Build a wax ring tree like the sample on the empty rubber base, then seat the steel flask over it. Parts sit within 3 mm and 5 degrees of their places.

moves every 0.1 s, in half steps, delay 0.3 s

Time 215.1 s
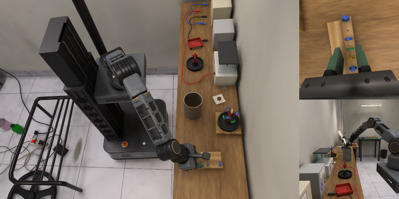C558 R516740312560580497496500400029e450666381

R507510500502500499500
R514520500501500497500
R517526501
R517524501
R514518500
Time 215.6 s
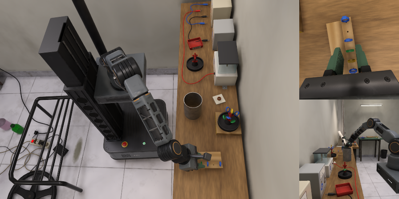C558 R517742311560580498496500400029e451667381

R511512498
R504506499
hold
hold
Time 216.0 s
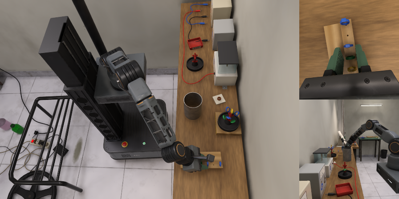C558 R520746311561580497496500400029e453671379

R500500500502500499490
R500500500
hold
hold
hold
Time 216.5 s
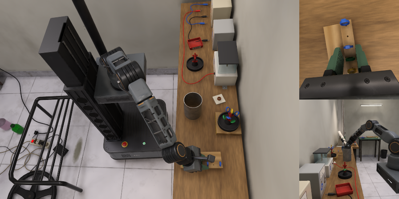C558 R521747311561579498496501400027e453672379

hold
R500490500
R500480500
R500464500497500499500
R500446500494498499500
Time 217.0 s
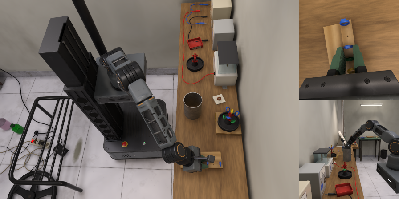C558 R520747311561579498496501400020e453672379

R500416507489494498500
R498390516482490495500
R497378531474484498500
R495380547469476501500
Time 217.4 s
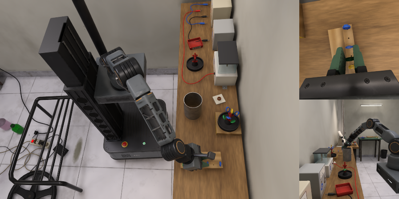C558 R520737311561579496497498400020e452668381

R493388565466468503500
R488396580464460507500
R486410594459454511500
R486422605456448513500
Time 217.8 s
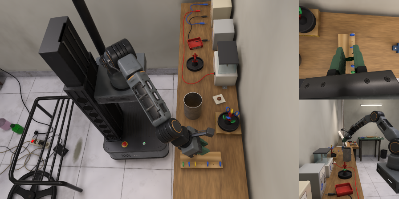C558 R519710321563577489514475404020e446650396

R487434614455442516500
R486446620453438517500
R484458624452432518500
R485468628450428519500
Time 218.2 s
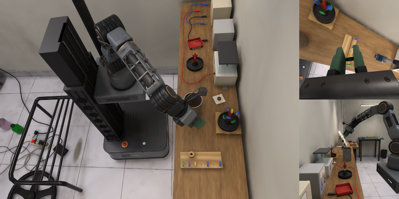C558 R516693343561578487548450428020e437639416

R486480630450422519500
R487490631450418519500
R487498631452416518500
R489506630455414518500
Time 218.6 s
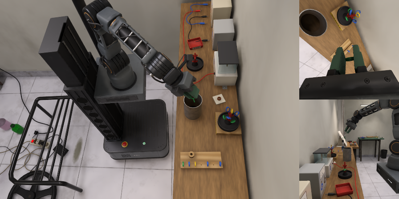C558 R513686369557581487579442482020e425634434

R490516629455414518500
R494526627456412517500
R495536626461410517500
R496546623465408519500
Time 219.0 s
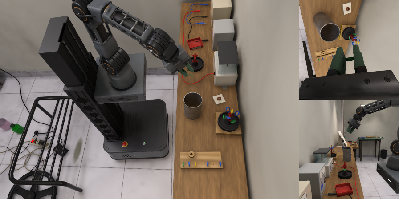C558 R510687396553585491576458550020e412634443

R498560619468410521500
R500570615472412523500
R505584608476416528500
R508596598480424531500
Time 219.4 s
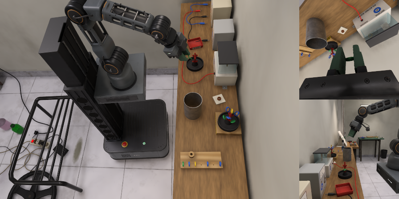C558 R509696422544590499531486594020e406635441

R515608584485436534500
R520612569487448535500
R522610550491462533500
R519598533494476528500
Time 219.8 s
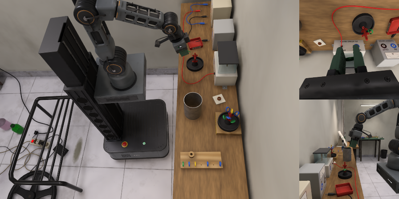C558 R510712440527596502483502599020e415634438

R515574519498488518500
R511546509499496510500
R505522504
hold
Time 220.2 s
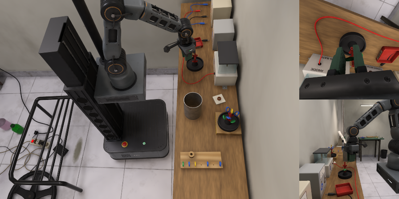C558 R514733450504600500459502591020e440636440

hold
hold
R498506497
R495512496501498497500
R495516496
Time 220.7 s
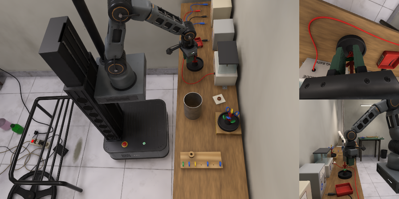C558 R515738451502600500459501591020e447638442

R498512497500498500500
R502510499500498500500
R503506501
R503504501
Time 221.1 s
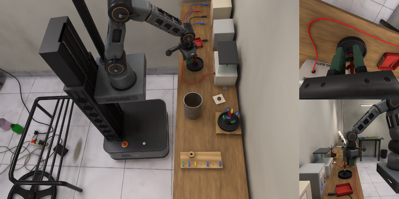C558 R514740450503600500458501591020e447638441

R504504502
R504506502
R504506502
R506506501
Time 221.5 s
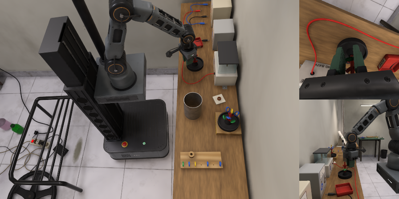C558 R515741450503600500457501590020e448639442

R507508503
hold
hold
hold
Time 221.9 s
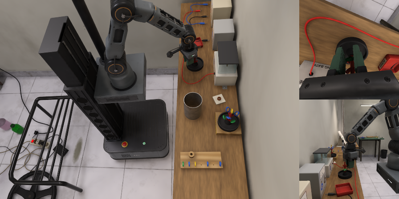C558 R516742450503600500457501590020e450639442

R500500500500500500509
hold
hold
hold
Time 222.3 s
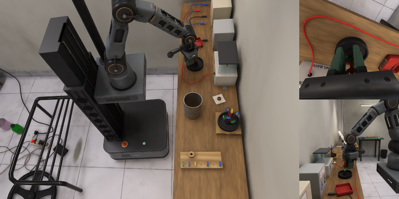C558 R516743451503600500457501590020e450640442

hold
hold
hold
hold
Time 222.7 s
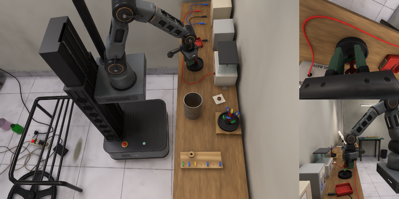C558 R516743451503600500457501590029e450640442

R499484498
R498466497
R499444484500504493500
R500430464501510487500
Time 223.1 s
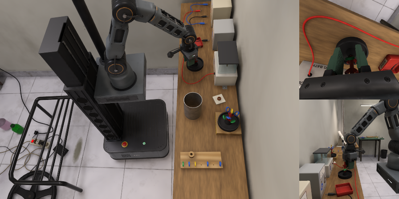C558 R516743451503600500457501590029e450639442

R499422433497514485500
R497422408494518487500
R494430394491518489500
R492438387487518494500
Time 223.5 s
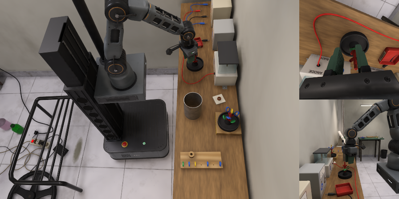C558 R516730445509600500462503592029e438636439

R492448380485518503500
R491456376482518509500
R488466371481516515500
R485476370482516519500
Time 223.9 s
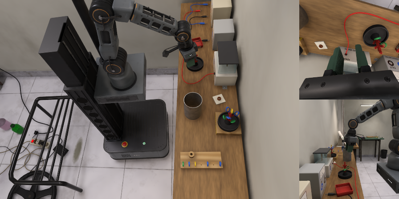C558 R515717426515599493473511596029e431634437

R484486369483516526500
R484492369484514530500
R484500369483514533500
R484510369485514534500
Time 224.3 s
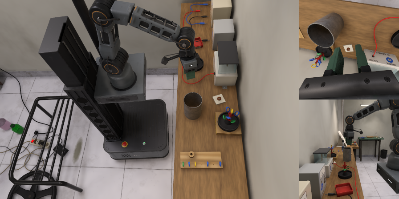C558 R512710400504598480483521596029e434635434

R483520370487514535500
R482528372492516534500
R483536377492516532500
R484544379492514532500
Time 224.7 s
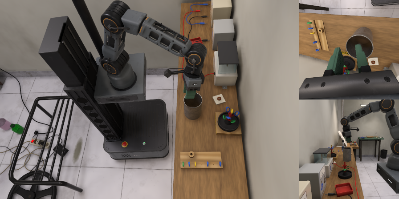C558 R508709369477593470488528595029e450642421

R483552381492514527500
R484560386494516523500
R485570392495516518500
R485578399494514513500
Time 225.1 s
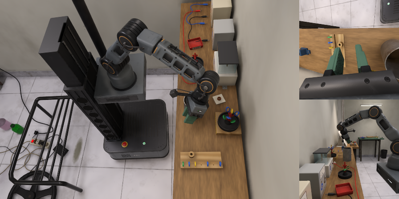C558 R505715347456584470492530595029e461651409

R484578415496512508500
R485572435495510503500
R489558462497506502500
R491542482
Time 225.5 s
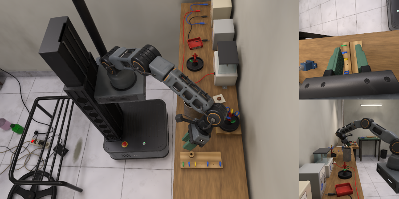C558 R502728324442577473499533594029e470671393

R495520496
hold
hold
R500502500
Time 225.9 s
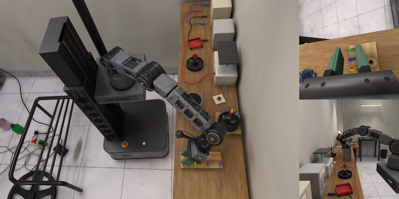C558 R499740314439575475503534594029e472684386

hold
hold
R500502500
hold
hold
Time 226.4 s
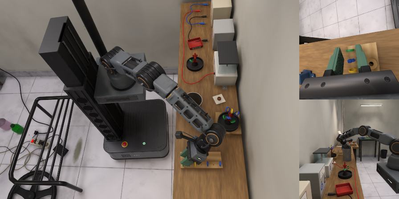C558 R499741314439575474503535594029e472684386

hold
R493508497500502500500
R487516494
R483522492501502502500
R483520492501502502500
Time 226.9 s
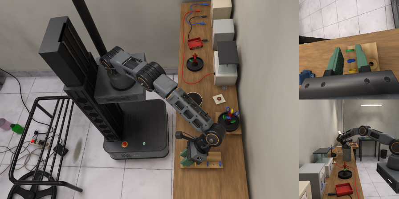C558 R499741314439575474503535594029e472684386

R487516494
R491510497
R496504498
hold
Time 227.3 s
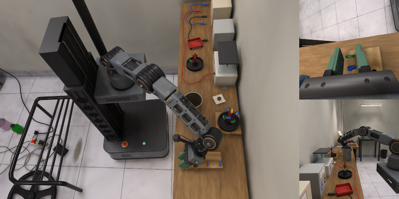C558 R495746313438575476505534594029e471685384

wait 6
R500498500500500500492
hold
hold
hold
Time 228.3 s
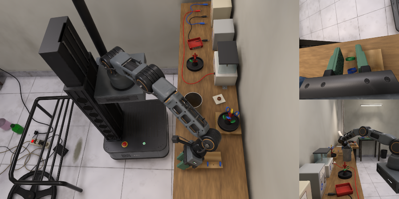C558 R494747312438575476504534594029e471685384

hold
hold
R500492500
R500480500
R501462502499500498500
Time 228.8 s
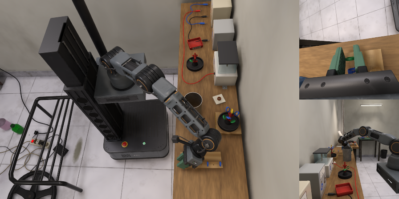C558 R494746312438575476504534594021e471685384

R502442503498500497500
R505414511499494491500
R510392522501486487500
R518386548509472484500
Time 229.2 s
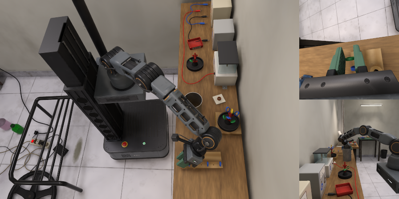C558 R495741312438575476505534594021e470683384

R526398572518460483500
R533422596527448482500
R538446614532438483500
R541468626535430484500
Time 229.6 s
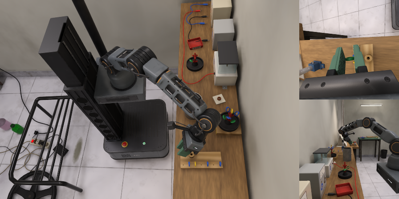C558 R497719320450581470494531595021e465667392

R541484634535424484500
R541498634535418484500
R542506635533416481500
R542514635529416478500
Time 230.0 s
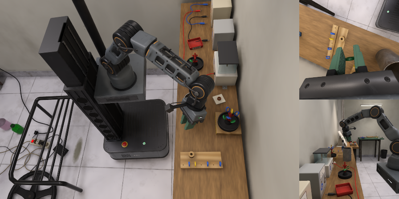C558 R505709344474592472453513587021e456648408

R542520635526416478500
R542526635523416477500
R541530634518418476500
R538532633513424477500
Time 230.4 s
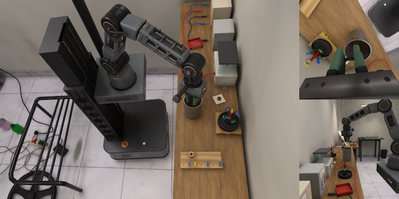C558 R513711373501599485412508546021e445639422

R538534633512428478500
R537538631509432482500
R535542631507436486500
R531546629507442488500
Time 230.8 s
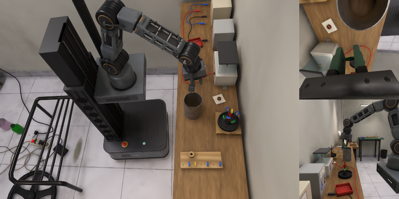C558 R523718404522597504404523486021e440636430

R528550625507448493500
R522552613504458499500
R516554595502468503500
R505546562503480505500
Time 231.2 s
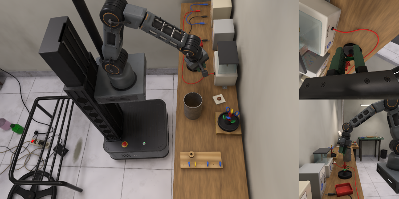C558 R529727431525595519420531449021e445637434

R498536530503490505500
R497520509
R499508503
hold
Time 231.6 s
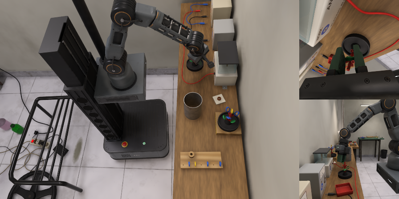C558 R530736445519595524428530437021e452640436

hold
hold
R509508506
R515514512499502498500
R516516513
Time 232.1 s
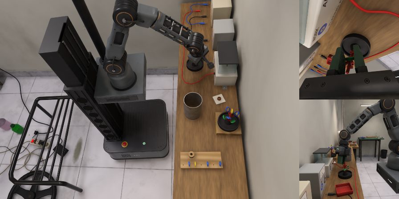C558 R530737446519595524429530437021e453640436

R509512511
R503510505
R499506503
R497504502
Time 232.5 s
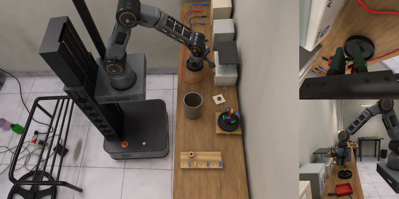C558 R533740448519595524428530437021e456642437

R497504502
R497506502
R495506503
R495506503
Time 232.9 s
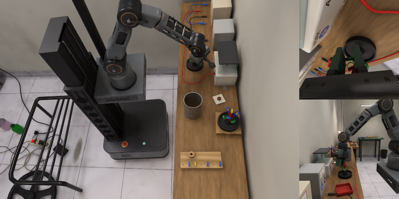C558 R533741448520595524428530437021e456642437

R495506503
hold
hold
R500502500
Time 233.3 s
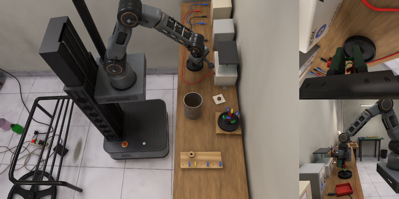C558 R532742449520595524428530437021e456642438

hold
R500500500500500500508
hold
hold
hold
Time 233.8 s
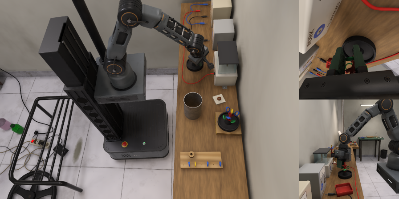C558 R532743449520595524428530437021e457642438

hold
hold
R499494498
R497484495
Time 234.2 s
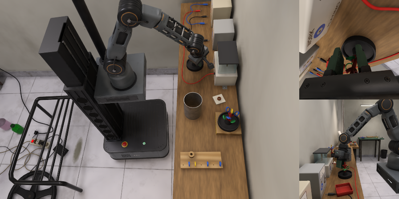C558 R532743449520595524428530437029e456642438

R493470490501502497500
R493456483499506496500
R495446467501516494500
R498442451504526492500
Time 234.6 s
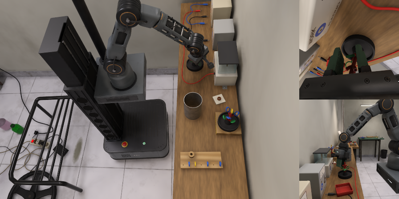C558 R531739448520595524428531438029e454641437

R501442437507540493500
R500446432511552495500
R500454432513558498500
R502460434517560501500
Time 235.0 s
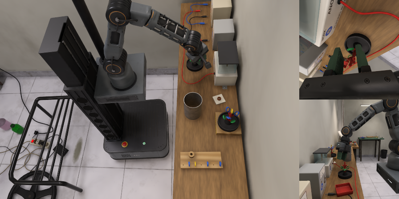C558 R530729441528593522422535449029e447638436

R502466438518562502500
R503470443518562502500
R502474446521562503500
R502478446524562503500
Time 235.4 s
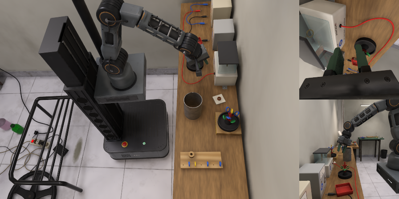C558 R530719425538591518408540496029e438636434

R502480448524560503500
R500482450524560503500
R501484451524560503500
R501486451525560505500
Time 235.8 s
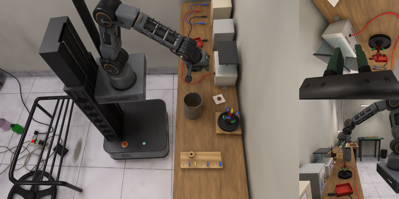C558 R531714413544589515416534543029e437636432

R501488451527560504500
R501490451528560503500
R500490454528560503500
R500492454528558503500
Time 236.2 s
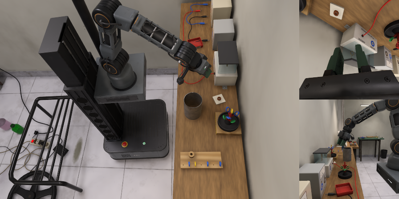C558 R531710403547587512443520579029e437636431

R500492454528558503500
R500494454529558504500
R502496456531560503500
R502496456531560503500
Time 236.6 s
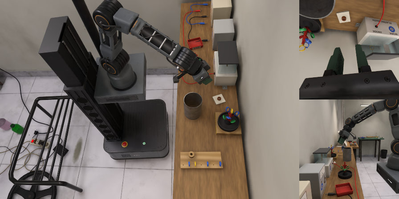C558 R531709394550586510476503597029e437636429

R502496453530558502500
R500498454531558503500
R500500454533558502500
R500502454533558502500
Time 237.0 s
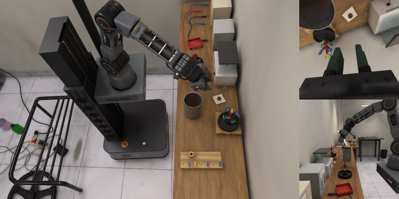C558 R531708385551586507519480596029e439637426

R500502454532558501500
R500502454532556501500
R502504456533556502500
R500506454533558502500
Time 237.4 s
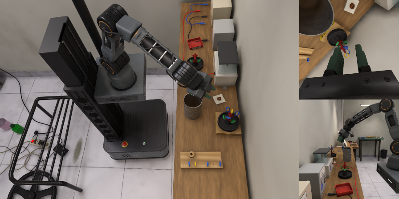C558 R531708375553585506556460573029e442638422

R500508454534558501500
R500506454533556499500
R502508453533556499500
R501512451534556501500
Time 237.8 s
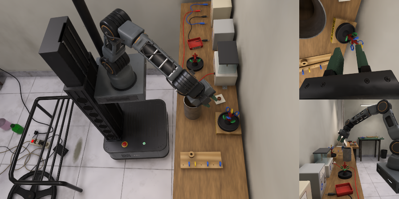C558 R531709364554584504580447526029e445641416

R501512451534556501500
R501514451533556499500
R501514451535556498500
R502518448535554498500
